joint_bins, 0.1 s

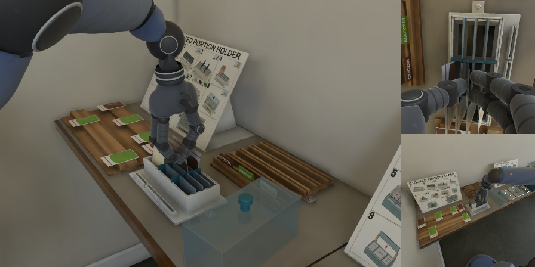R joints 146 30 -125 111 -68 37 -17, 695 -147 92, 10 1 -100, -99 -5 -10, 2, tips 0 -13 176, 15 12 178, -15 12 177. Torso joints 279. Base. Camera 343 -852 518, 45 78 -44, 86 -50 -1

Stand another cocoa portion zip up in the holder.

130 132 130 136 131 110 136 13 128 128 128 128 128 128 128 128 128 128 128 128 128
